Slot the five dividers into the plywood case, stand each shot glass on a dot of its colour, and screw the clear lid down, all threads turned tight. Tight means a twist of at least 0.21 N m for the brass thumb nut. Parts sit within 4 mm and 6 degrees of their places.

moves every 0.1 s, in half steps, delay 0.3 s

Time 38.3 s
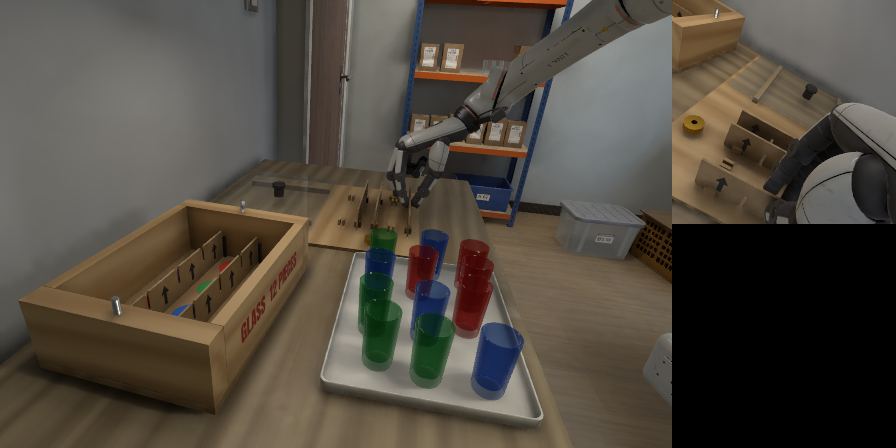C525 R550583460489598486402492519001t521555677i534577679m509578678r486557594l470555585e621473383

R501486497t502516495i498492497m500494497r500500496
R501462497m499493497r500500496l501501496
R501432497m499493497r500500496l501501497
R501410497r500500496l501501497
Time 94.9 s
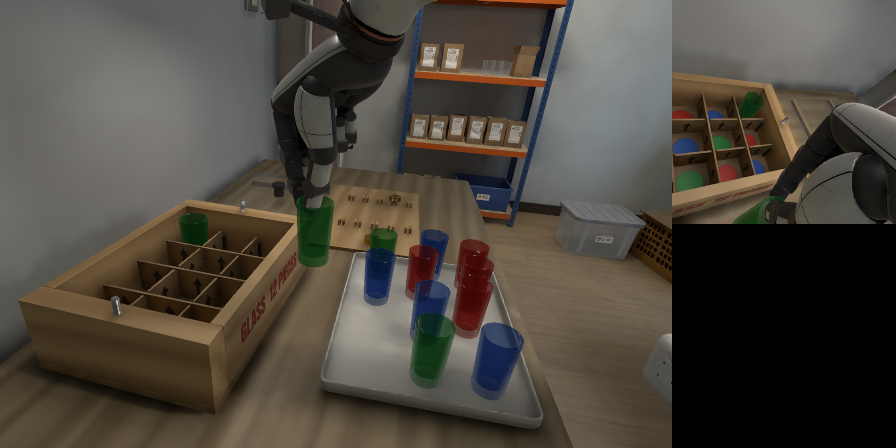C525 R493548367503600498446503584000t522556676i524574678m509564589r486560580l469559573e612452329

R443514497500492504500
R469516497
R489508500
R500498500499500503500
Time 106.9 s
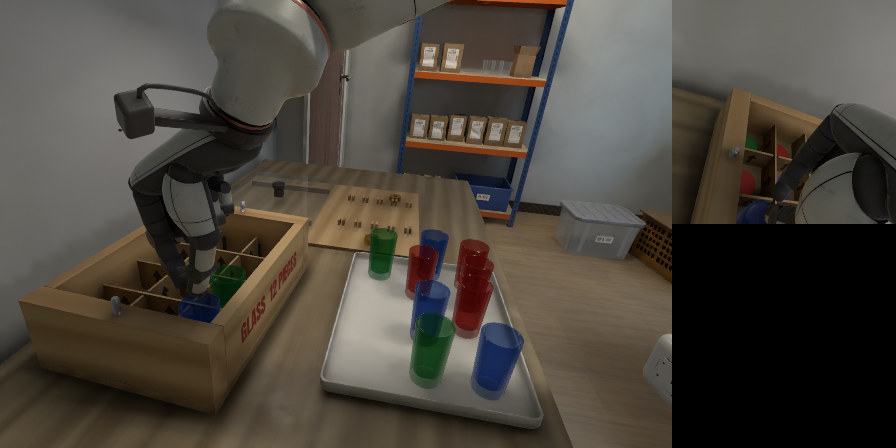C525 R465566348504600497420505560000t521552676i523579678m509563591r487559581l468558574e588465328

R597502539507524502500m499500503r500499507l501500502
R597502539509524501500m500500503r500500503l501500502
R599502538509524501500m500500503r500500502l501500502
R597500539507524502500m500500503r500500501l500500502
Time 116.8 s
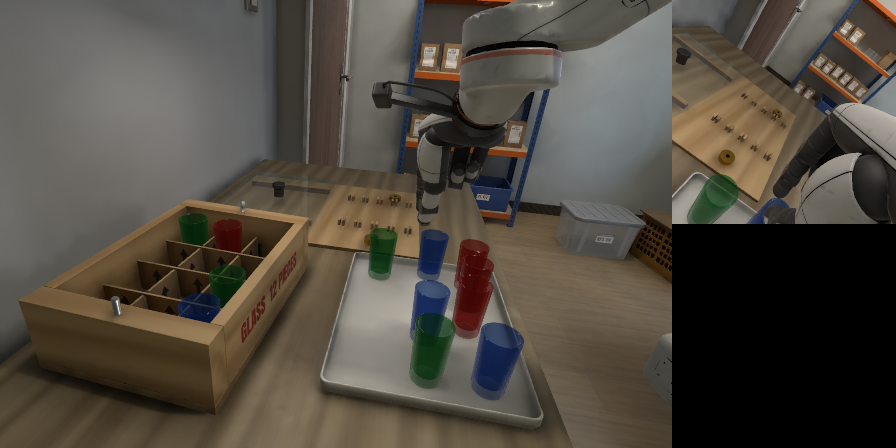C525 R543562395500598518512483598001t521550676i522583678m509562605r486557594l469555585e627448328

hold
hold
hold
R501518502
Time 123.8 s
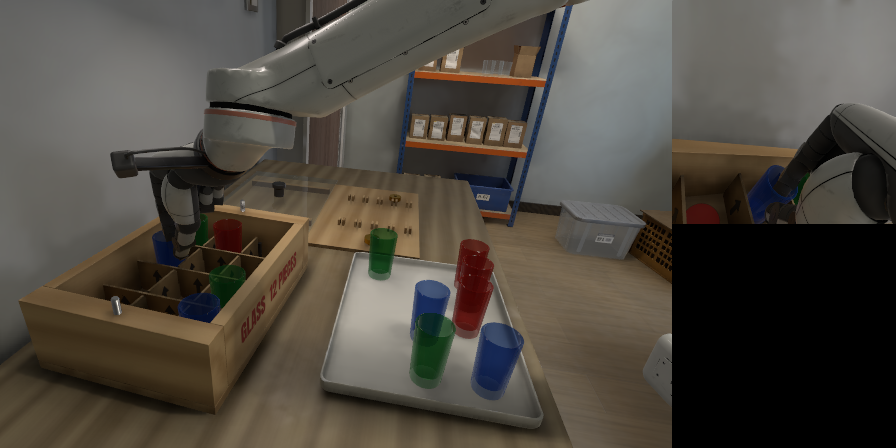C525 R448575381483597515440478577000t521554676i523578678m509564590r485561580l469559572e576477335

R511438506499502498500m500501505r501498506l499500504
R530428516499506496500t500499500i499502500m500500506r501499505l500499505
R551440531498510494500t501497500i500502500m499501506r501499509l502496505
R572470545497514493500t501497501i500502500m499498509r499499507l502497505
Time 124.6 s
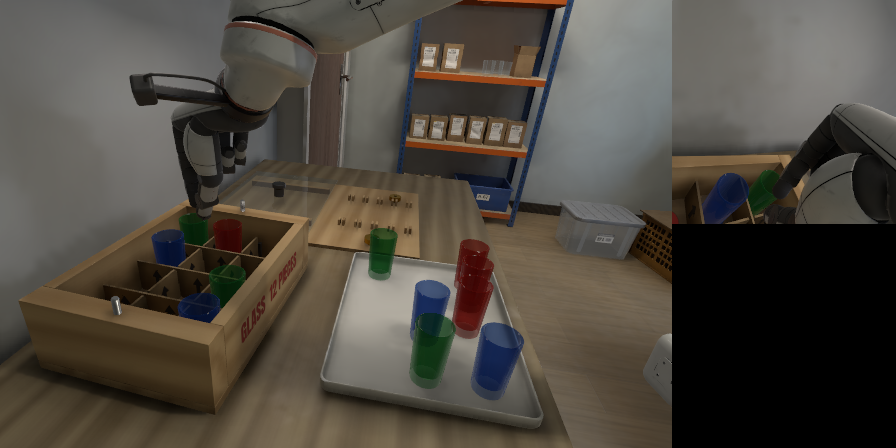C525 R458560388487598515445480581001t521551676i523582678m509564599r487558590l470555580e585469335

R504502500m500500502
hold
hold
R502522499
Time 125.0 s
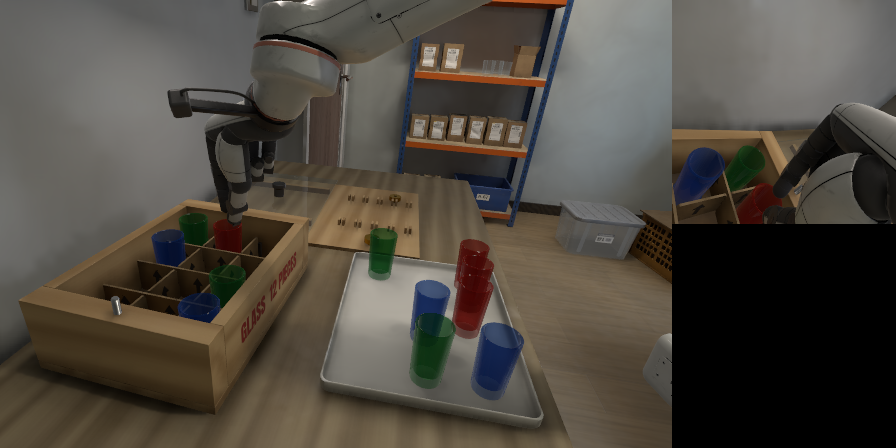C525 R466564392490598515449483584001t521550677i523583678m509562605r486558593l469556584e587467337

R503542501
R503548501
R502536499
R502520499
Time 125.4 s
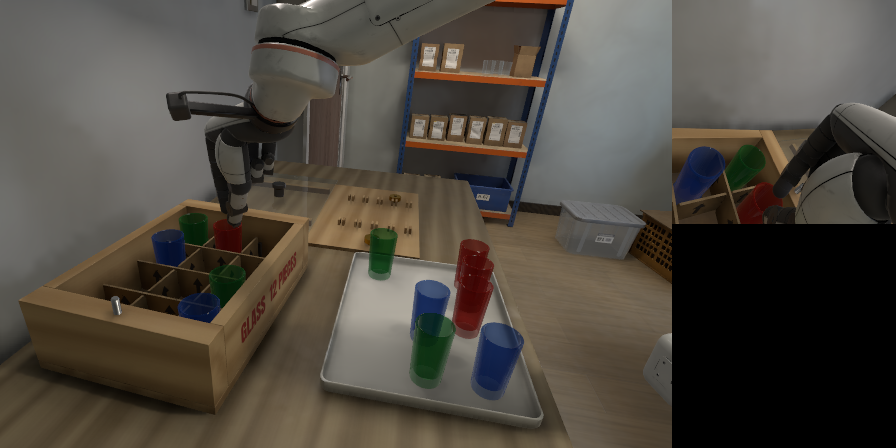C525 R466566392491598515449482584001t521550677i523583678m509562606r486558593l469555584e586468337

hold
hold
hold
Rt500503500i500498500
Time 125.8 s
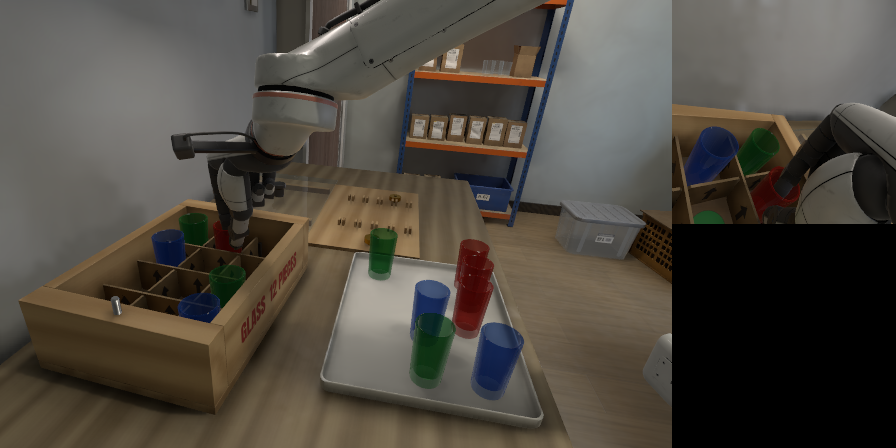C525 R466575392491598515449483584001t521550677i523583678m509562606r486558593l469555584e583470337

Rt500506500i500496500
hold
Rt500505500i501496500
Rt500505500i501496501
Rt500500499i501496501
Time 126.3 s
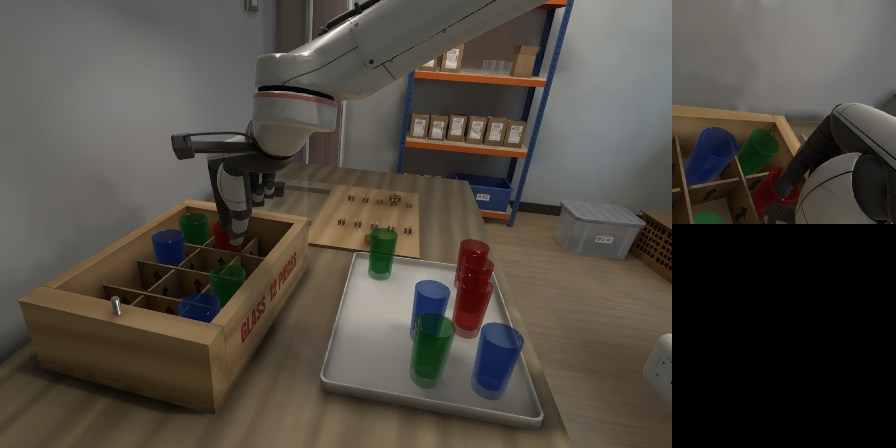C525 R466574392491598515449483584000t522552677i523581678m509562606r486558593l469555584e583470337

Rt500503499i500497499
Rt501508497i501491496m500500497r500500498l501500498
Rt502515495i502488494m500499495r500500496l501501496
Rt501517494i502488493r500500496
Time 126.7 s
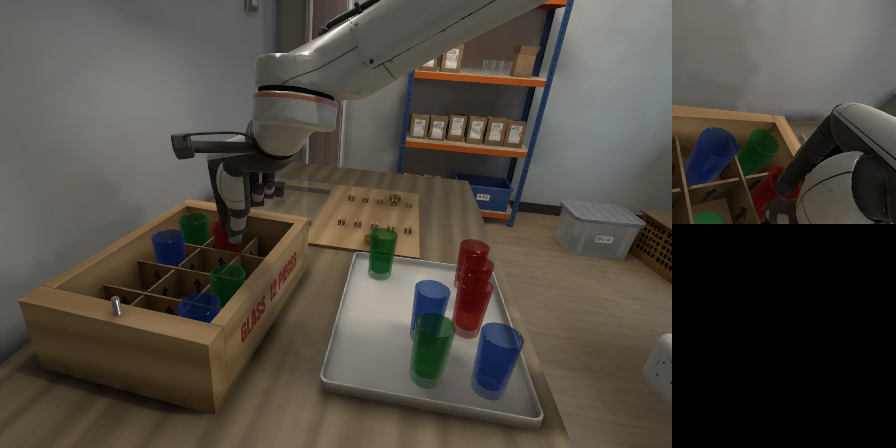C525 R466574392491598515449483584000t522556677i523578680m509562606r486558593l469555584e583470337

R502494499t501516495i502485494m500500495r500500496l501501496
R502472499t501514496m500500495r500500496l501501497
R502446499t502513496r500501496l501501497
R502418499i503483494m500500496r500501496l500501497
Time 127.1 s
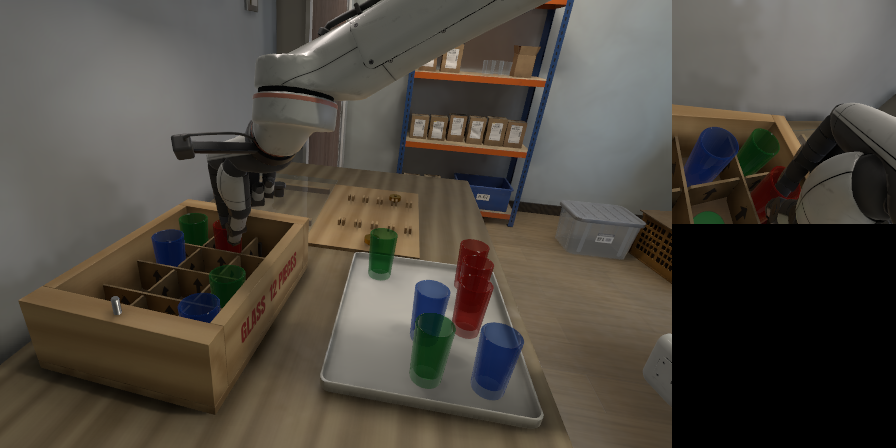C525 R466575392491598515449483584000t522559676i523578678m509561601r486557590l470556581e583470337

R504408499m500500496r500501496l500501497
R504420499
R502442499m500501496r500501496l500501497
R500472500
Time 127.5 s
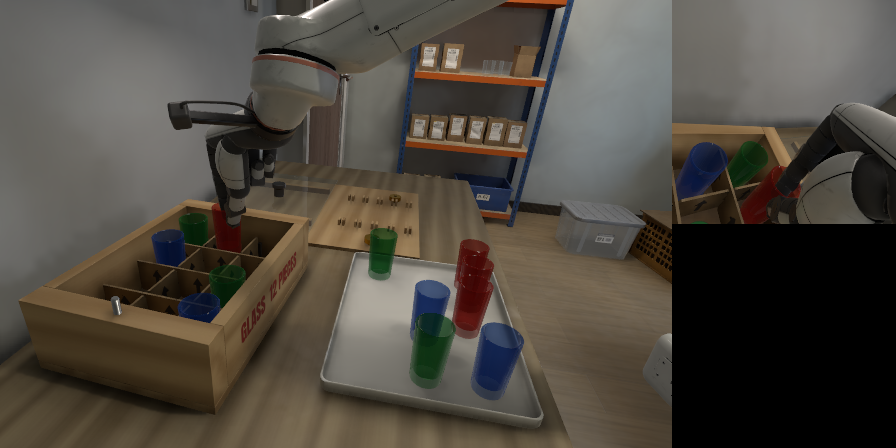C525 R465564392490598515449482584000t521560676i523578679m509561596r486558585l470558577e587467337

hold
Rm500502498r499502499
hold
R504500500
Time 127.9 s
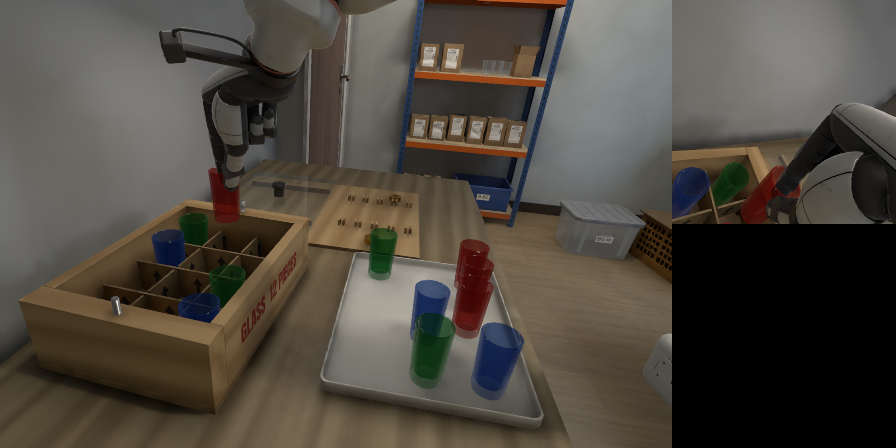C525 R466551392491598515449482584000t521560676i523578679m509562591r486559581l469559573e590465336

R510518498503500503500
R513540495507500506500
R510562494
R506572498
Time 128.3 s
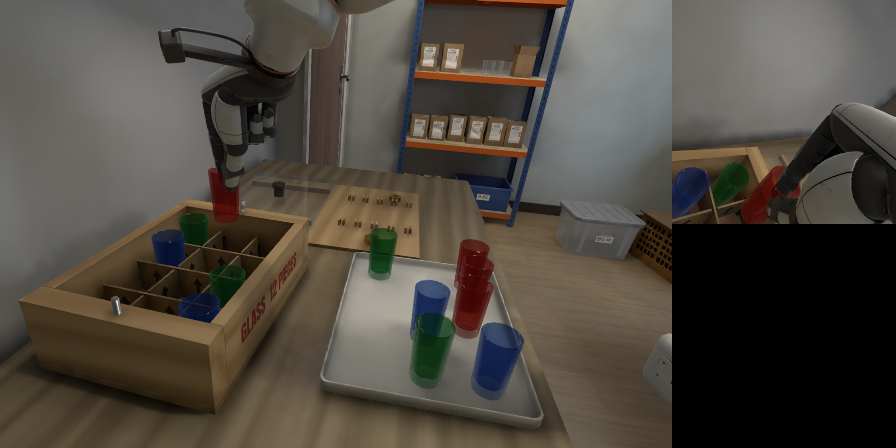C525 R466552392491598515449482584000t521560676i523578679m509564590r485560580l469559573e590465336

R502568499
R500556500
R502542499
R503526501
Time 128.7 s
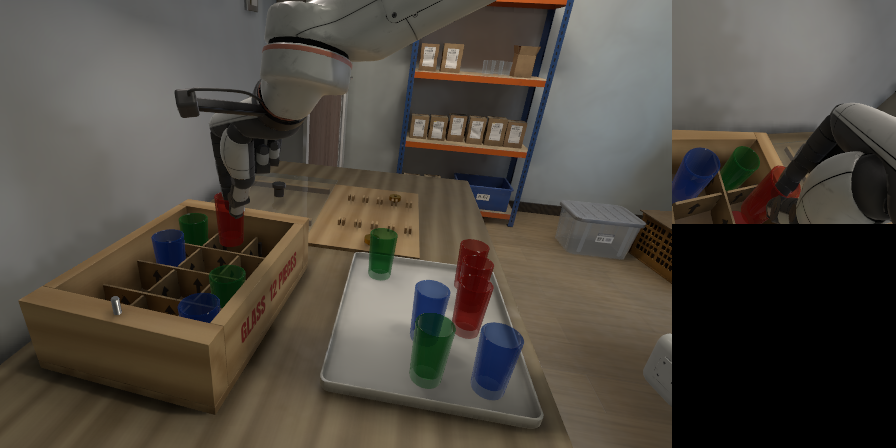C525 R467564392489598518449479584000t521560676i523578679m509564590r485560580l469559573e588466336

R502510499
hold
hold
hold
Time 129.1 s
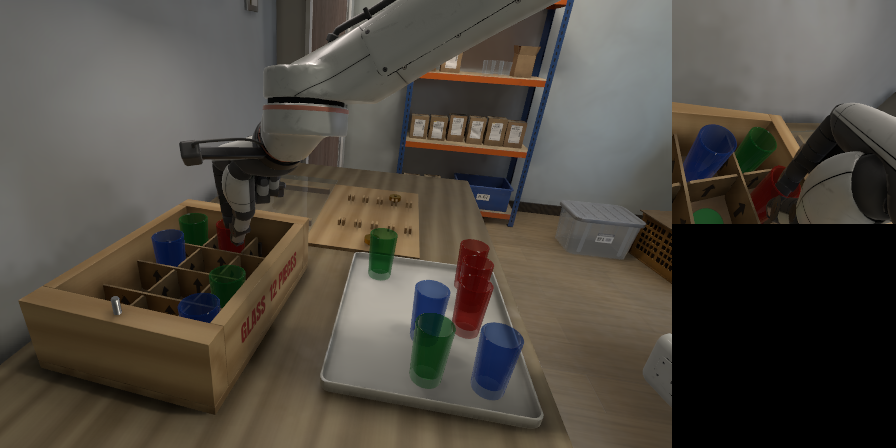C525 R467575392489598517449479584000t521560676i523578679m509564590r485560580l469559573e585469336

Rt501506498i501491497
Rt499500500i500499500
Rt500499500i500501500
Rt500499500i500501500
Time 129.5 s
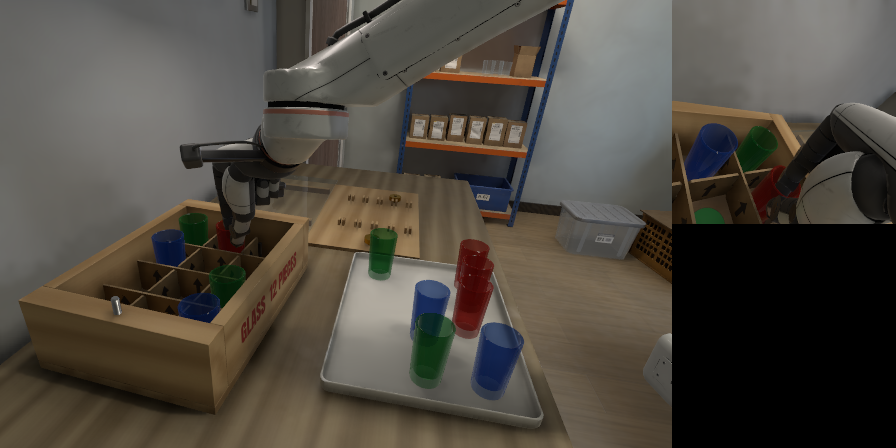C525 R467575392488598518449479584000t521560676i523578679m509564590r485560580l469559573e585469336

Rt501498500i500502500
Rt501497500i500503500
Rt500496500i499504500
hold
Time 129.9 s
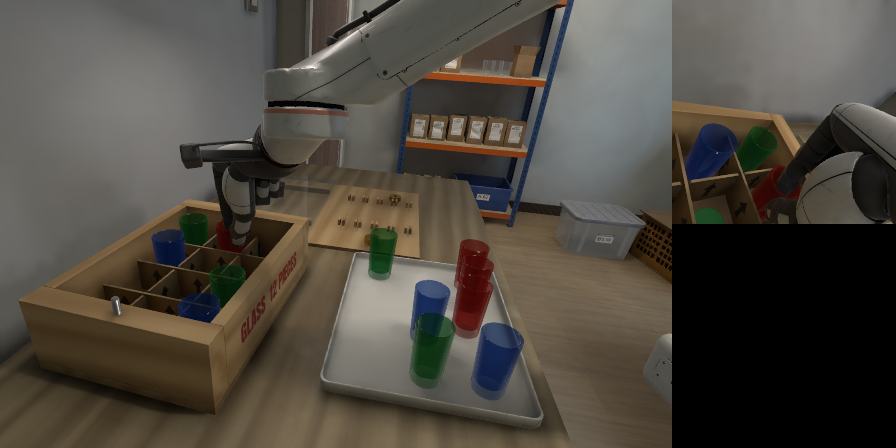C525 R467575392488598518449479584000t521558676i523580679m509564590r485560580l469559573e585469336

Rt500497500i500501499m500497505r500499502l500499502
Rt500498500i500499499m500499505r501497509l500497508
R503484501t500498500i500499500m500499510r501499507l500498505
R500462504m500500506r501499504
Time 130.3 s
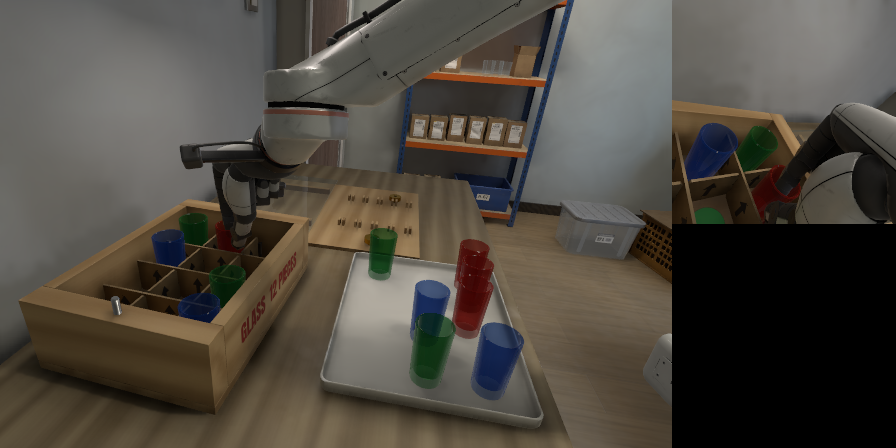C525 R467575392488598518449479584000t521554676i522583679m509564590r485560580l469559573e585469336

R510440504500502500500r499500503l502498504
R533430502500504500500m499500503
R561444502499506498500t500498500i500501499r499500503
R583472504497508499500m500500503r500500503l500500502
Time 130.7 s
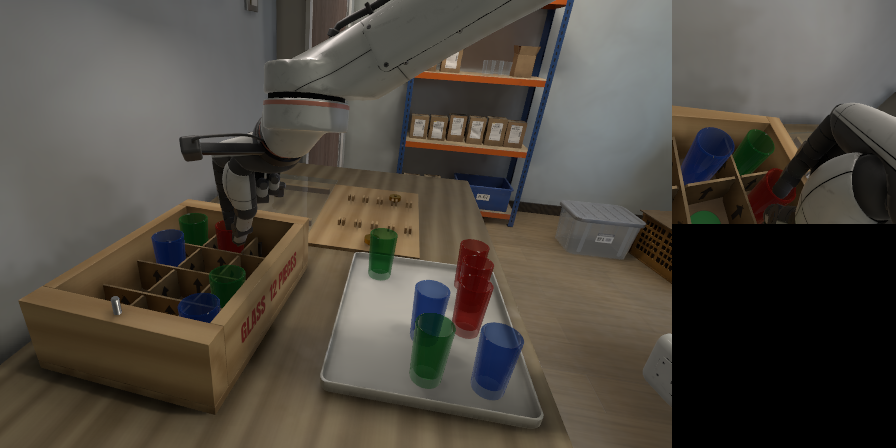C525 R467573392489598518449479584000t521552676i522583678m509562598r486558587l469557579e586468336

R597494505497510499500i500501500m500500503r500500503
R603500504499510498500l500501502
R602500503499510496500m500500502r500499502
R603502504497510497500r500499501
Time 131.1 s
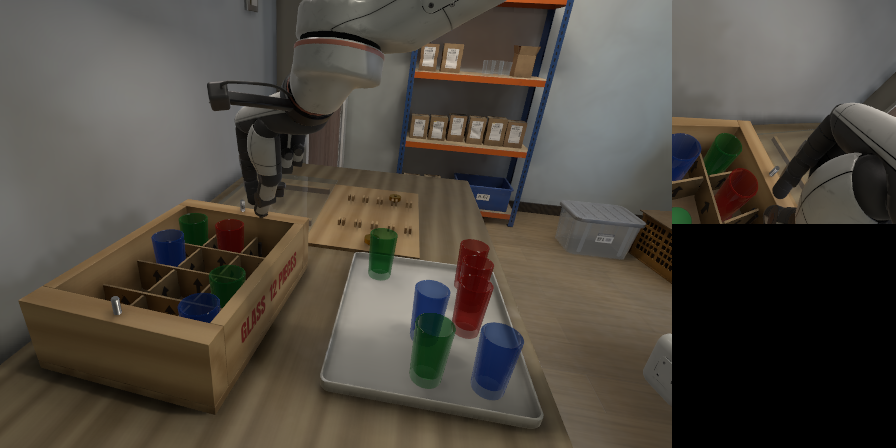C525 R476560393489598518452479585000t521551676i523582678m509562602r486558591l470554582e597460335

R601502505497510497500
R605500504499510496500
R602504503499510496500
R600510503499510496500
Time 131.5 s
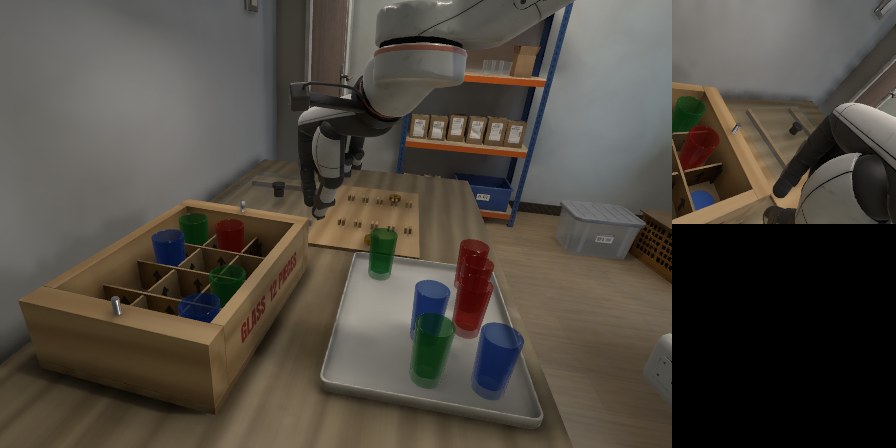C525 R501560393490598517459480589002t521550676i523583678m509562605r486557594l470555585e612453332

R579520505499508496500
R546534503499506496500
R520536501
R504518500
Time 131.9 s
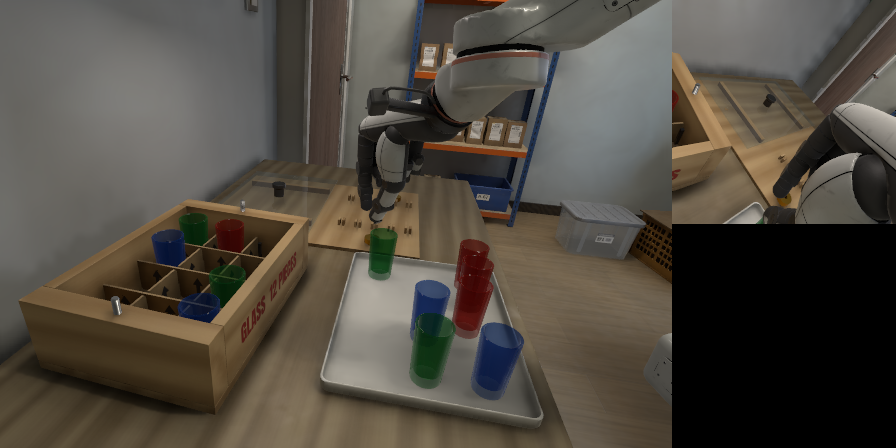C525 R523561394492598517466481592002t521550676i523583678m509562605r486557594l470555585e627449329

R502504499
hold
hold
R500518500
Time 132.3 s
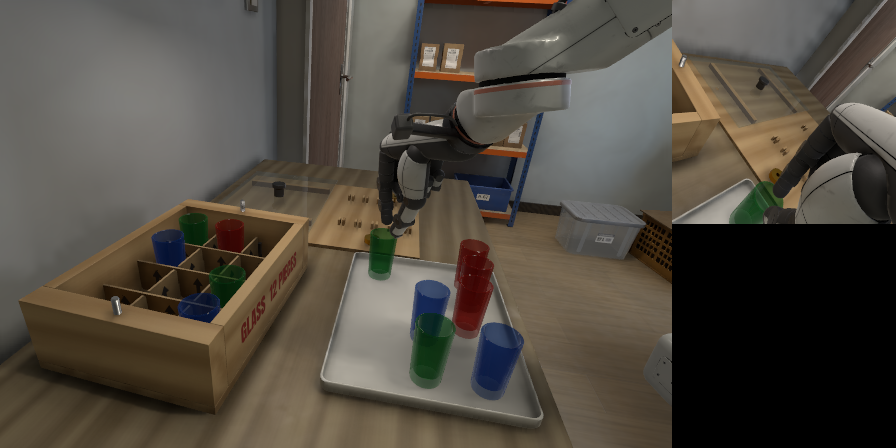C525 R529567394494598516468483593002t521550676i523583678m509562605r486557594l470555585e628448329

R500536500
R500542500
R502536499
R502520499
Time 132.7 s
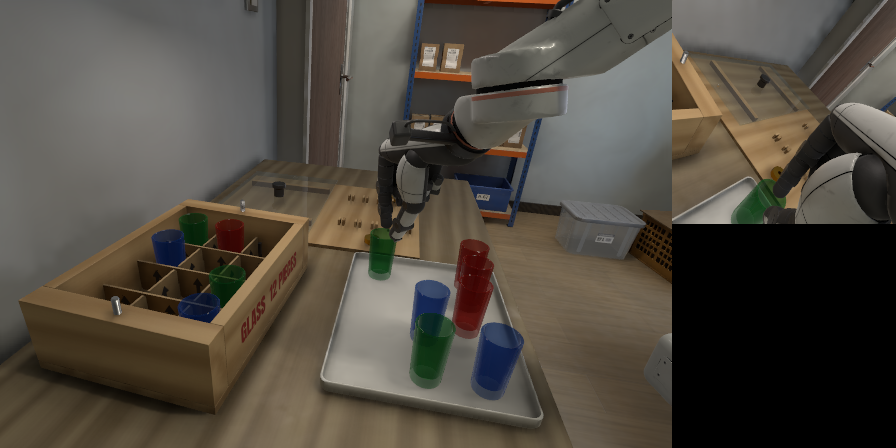C525 R529570394494599516468483593002t521550676i523583678m509562605r486557594l470555585e627449329

hold
hold
Rt500502500i500497500
Rt500504500i500495500
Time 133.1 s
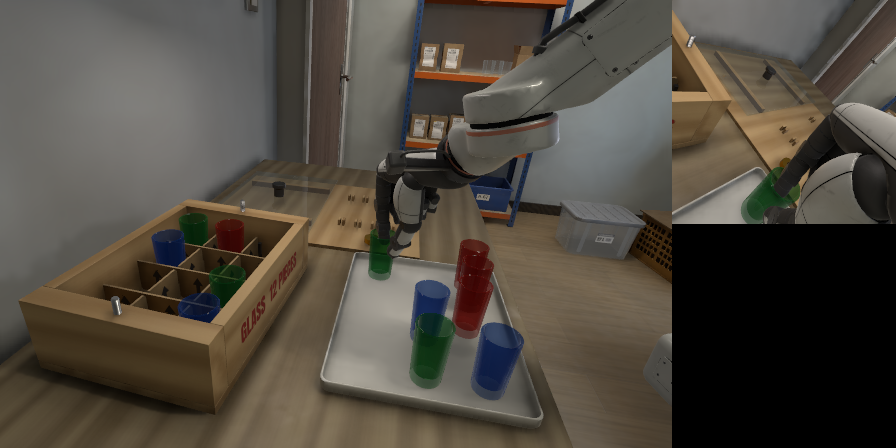C525 R529576394494599516468483593002t521550676i523583678m509562605r486557594l470555585e622450331

Ri500495500
Rt500504500i501494500
Rt500503500i501494500
Rt500503501
Rt500501499i500496498
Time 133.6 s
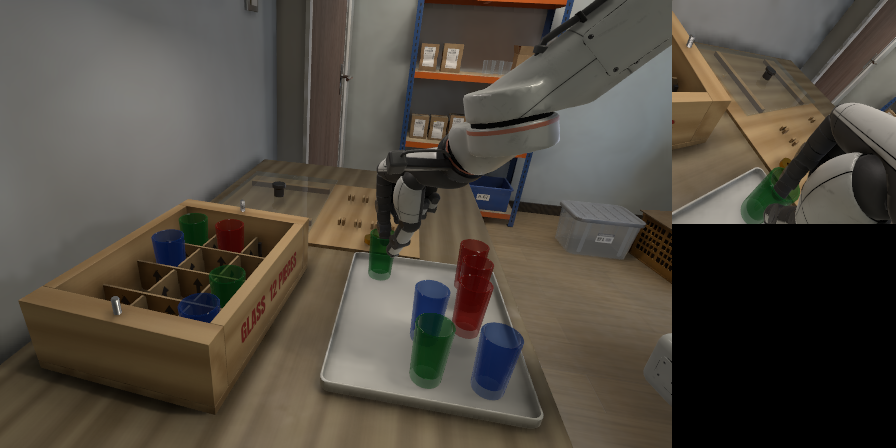C525 R529576394494598516468483593000t521552676i523580678m509562605r486557594l470555585e622450331

Rt501507497i501491496m500500497r500501497l500500498
Rt502513495i503487495m500499495r500500496l501501496
Rt502515495i503486495r500500496
R500496500m500500495r500500496l501501496
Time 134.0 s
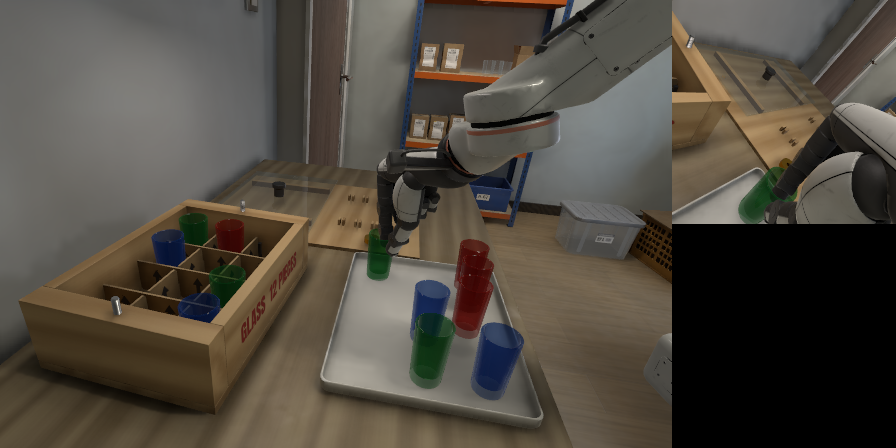C525 R529576394494598516468483593000t521554677i523575679m509562605r486557594l470555585e622450331

R500474500m500500496r500500496l501501497
R502448499i501486495m500500496r500501496l501501497
R502420499m500500496r500501496l500501497
R499402498m500500496r500501496l500501497
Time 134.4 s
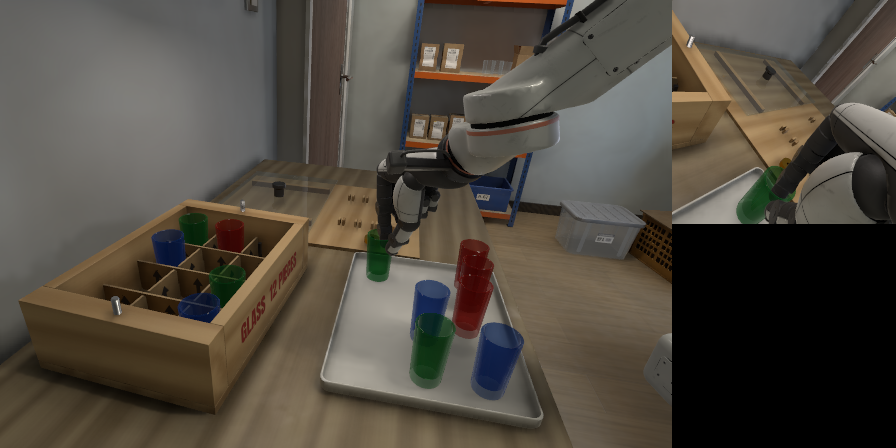C525 R529576394494599516468483593000t522556676i525574678m509562600r486557589l470556580e622450331

R484402493500498500500m500500496r500501496l500501497
R463416489500494500500m500501496r500501496l500501497
R432448482500490500500
R411480475501486502500m500502498r499502498l500501498
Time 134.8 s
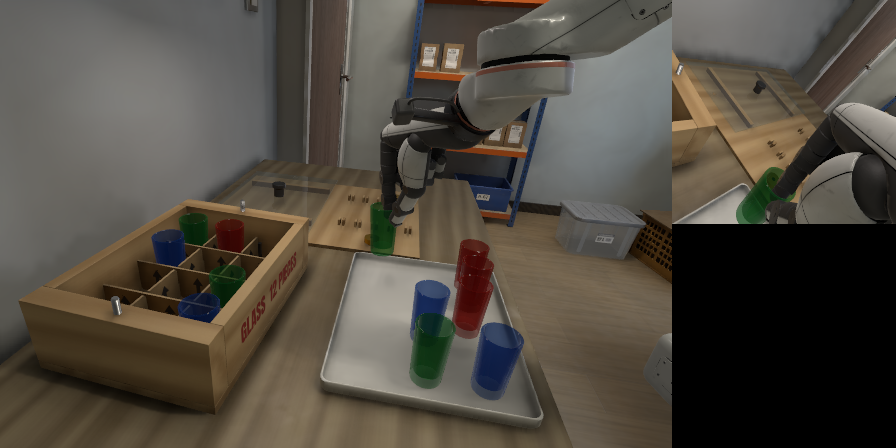C525 R529560394494598517468482593000t521556676i523574678m509562594r486558584l470558576e632448328

R400498471503484501500
R398498471503484503500
R398498471501484504500
R398500470501484504500
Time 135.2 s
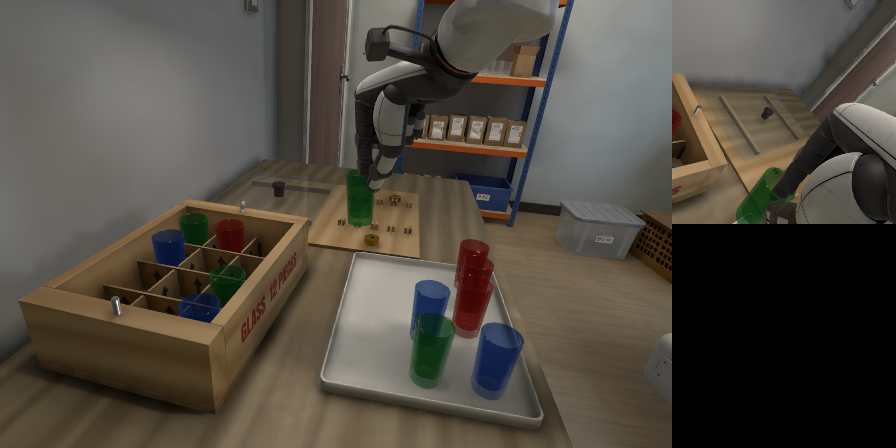C525 R515548391493598517462482591000t521556676i523574678m509563590r486559580l469559573e629448328

R400498471503484503500
R400498471504484505500
R400498471502484506500
R405500471502484506500
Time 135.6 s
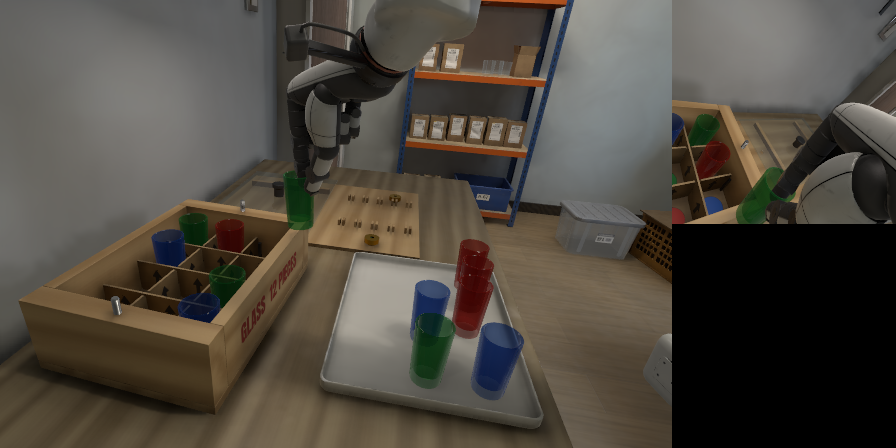C525 R493549384491598517451480585000t521556676i523574678m509564590r485560580l469560572e613452330

R425510478502488506500
R449518486501492504500
R476514492
hold
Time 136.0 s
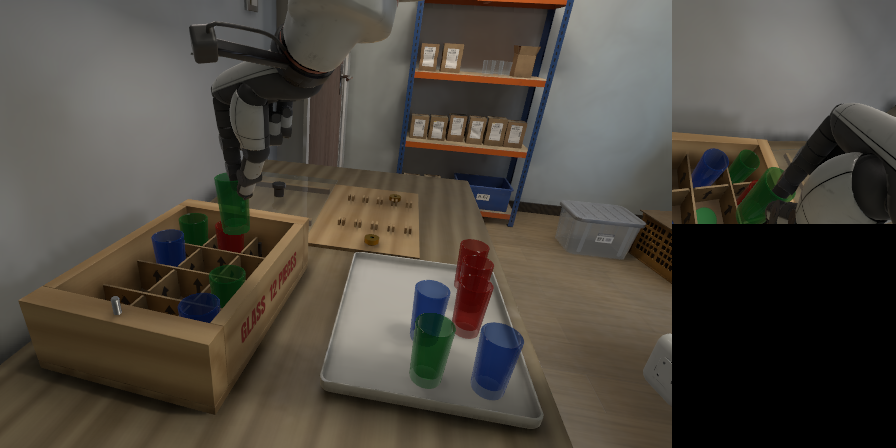C525 R473549379488598518443479579000t521556676i523574678m509564590r485560580l469560572e599458330

hold
hold
R504518509500498506500t503513496m500500499r500501499
R506540515500498511500
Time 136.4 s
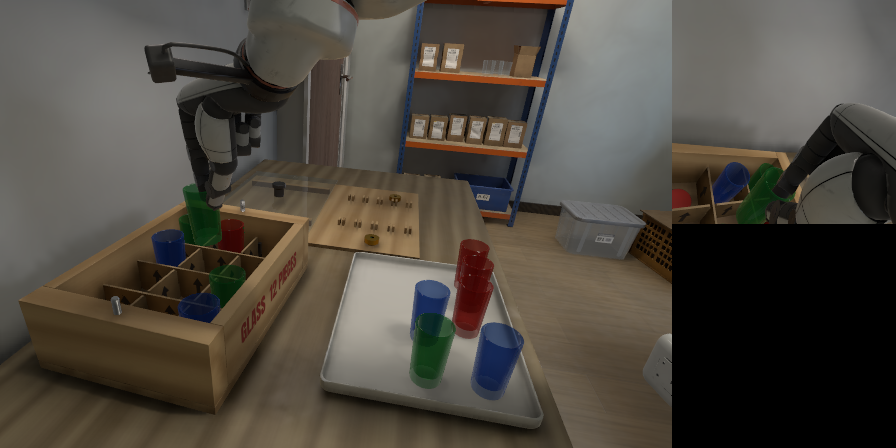C525 R463552376487597518440478576000t521556676i523574678m509564590r485560580l469560572e593462330

R506560510
R503568501
R502568499
R502558499501500502500
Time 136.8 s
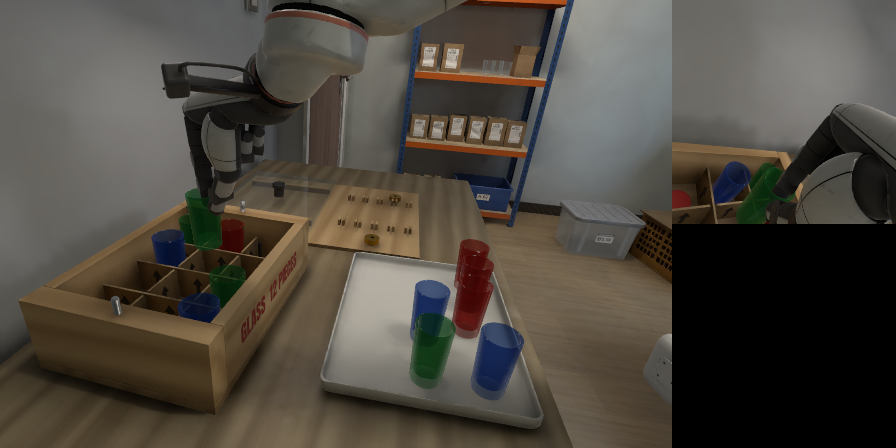C525 R463555377483597518440475576000t521556676i523574678m509564589r486561580l469560572e594462331

R504540500
R502524499
R502510499
R502502499
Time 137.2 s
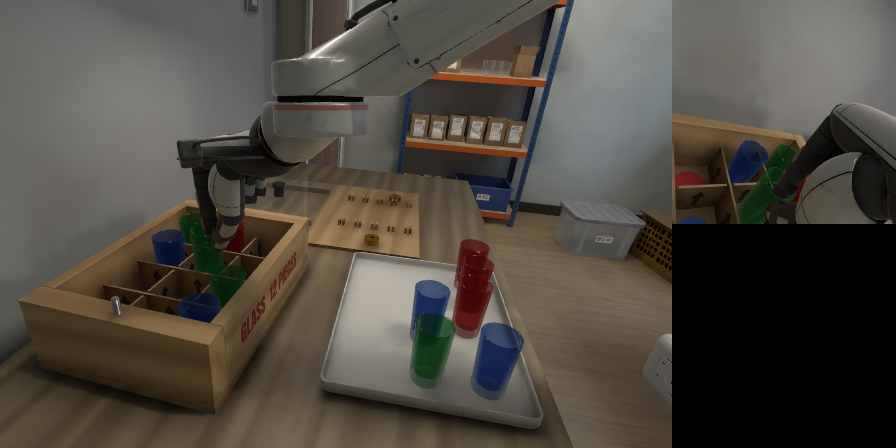C525 R464571378481597518440474576000t521556676i523574678m509564589r486561579l469560572e589465332

hold
hold
Rt503510497i502490497
Rt501504499i501497499
